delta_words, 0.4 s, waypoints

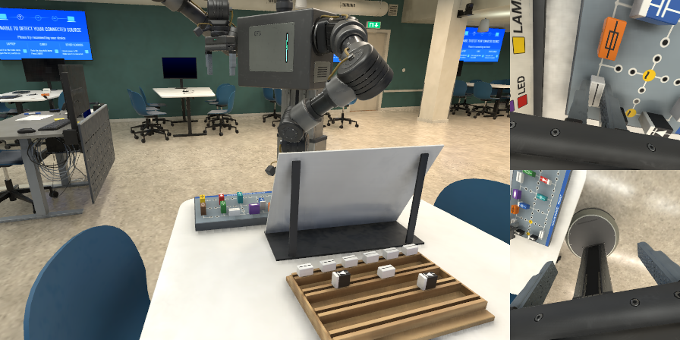R -126 24 1201, 0 100 0, -76 0 66, 110. L 123 435 922, 0 100 0, -19 0 98, 16. Base. Camera 479, 0 32 95, 100 0 0

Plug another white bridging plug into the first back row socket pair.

R away 1 tipaway 0 L up 2 tipaway 0 open 20 B500500500
